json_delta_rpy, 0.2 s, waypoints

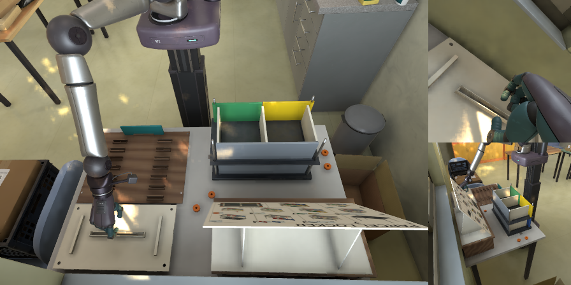R 674 -167 87, -1 0 -100, 100 0 -1, 17, tips 17 24 107, 17 70 107, 6 43 74, -10 40 66, -21 39 60. Base. Camera 920 216 917, -57 -7 -82, -3 100 -6

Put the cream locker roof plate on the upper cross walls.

{"arm": {"position": {"x": 22.3, "y": -23.8, "z": -30.0}, "rotation": {"roll": -0.2, "pitch": -0.4, "yaw": -0.2}, "thumb": {"thumb_x": -0.1, "thumb_y": -0.1, "thumb_z": 0.0}, "index": {"index_x": -0.1, "index_y": -0.6, "index_z": -0.1}, "middle": {"middle_x": 0.3, "middle_y": 0.0, "middle_z": 0.3}, "ring": {"ring_x": -0.1, "ring_y": 0.0, "ring_z": 0.0}, "little": {"little_x": 0.2, "little_y": 0.4, "little_z": -0.2}}, "base": {"forward": -0.2, "left": 0.2, "turn_left": 0.0}}
